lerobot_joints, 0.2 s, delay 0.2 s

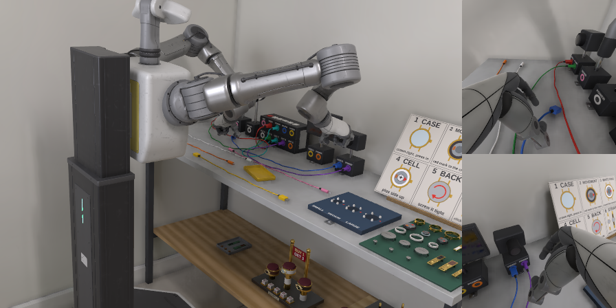R joints 102 78 -107 117 -133 52 -41, 646 -280 146, 40 42 -81, 72 -70 0, 22, tips 15 24 122, 17 77 124, 7 47 80, -11 44 71. L joints 100 42 -117 102 -109 90 21, 603 253 42, 56 14 -81, 28 -96 2, 20, tips 15 -25 122, 17 -76 124, 7 -47 80, -11 -43 71. Torso joints 635. Base. Camera -718 -1358 655, 60 73 -32, 78 -62 6
{"right_j1.pos": 101.7, "right_j2.pos": 78.3, "right_j3.pos": -107.2, "right_j4.pos": 117.0, "right_j5.pos": -133.0, "right_j6.pos": 52.0, "right_j7.pos": -41.3, "right_grip.pos": 21, "right_thumb_x.pos": 15.3, "right_thumb_y.pos": 23.8, "right_thumb_z.pos": 122.1, "right_index_x.pos": 17.0, "right_index_y.pos": 77.2, "right_index_z.pos": 123.6, "right_middle_x.pos": 7.1, "right_middle_y.pos": 47.2, "right_middle_z.pos": 80.0, "right_ring_x.pos": -10.8, "right_ring_y.pos": 43.7, "right_ring_z.pos": 71.1, "left_j1.pos": 100.2, "left_j2.pos": 42.3, "left_j3.pos": -116.8, "left_j4.pos": 102.1, "left_j5.pos": -108.9, "left_j6.pos": 90.0, "left_j7.pos": 20.6, "left_grip.pos": 20, "left_thumb_x.pos": 15.5, "left_thumb_y.pos": -25.1, "left_thumb_z.pos": 122.4, "left_index_x.pos": 17.1, "left_index_y.pos": -76.0, "left_index_z.pos": 123.6, "left_middle_x.pos": 6.8, "left_middle_y.pos": -47.0, "left_middle_z.pos": 79.9, "left_ring_x.pos": -10.8, "left_ring_y.pos": -43.3, "left_ring_z.pos": 70.9, "t1.pos": 635.3, "forward.pos": 0.0, "left.pos": 0.0, "turn_left.pos": 0.0}

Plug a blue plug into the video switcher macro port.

{"right_j1.pos": 101.7, "right_j2.pos": 78.3, "right_j3.pos": -107.2, "right_j4.pos": 117.0, "right_j5.pos": -132.9, "right_j6.pos": 52.0, "right_j7.pos": -41.4, "right_grip.pos": 21, "right_thumb_x.pos": 15.4, "right_thumb_y.pos": 23.7, "right_thumb_z.pos": 122.1, "right_index_x.pos": 17.0, "right_index_y.pos": 77.2, "right_index_z.pos": 123.6, "right_middle_x.pos": 7.1, "right_middle_y.pos": 46.9, "right_middle_z.pos": 79.5, "right_ring_x.pos": -10.8, "right_ring_y.pos": 43.8, "right_ring_z.pos": 71.2, "left_j1.pos": 100.8, "left_j2.pos": 42.2, "left_j3.pos": -118.3, "left_j4.pos": 103.2, "left_j5.pos": -107.9, "left_j6.pos": 90.5, "left_j7.pos": 22.2, "left_grip.pos": 15, "left_thumb_x.pos": 16.1, "left_thumb_y.pos": -27.4, "left_thumb_z.pos": 122.8, "left_index_x.pos": 17.8, "left_index_y.pos": -74.7, "left_index_z.pos": 123.9, "left_middle_x.pos": 6.8, "left_middle_y.pos": -47.0, "left_middle_z.pos": 80.6, "left_ring_x.pos": -10.8, "left_ring_y.pos": -43.3, "left_ring_z.pos": 71.9, "t1.pos": 634.7, "forward.pos": 0.0, "left.pos": 0.1, "turn_left.pos": 0.0}
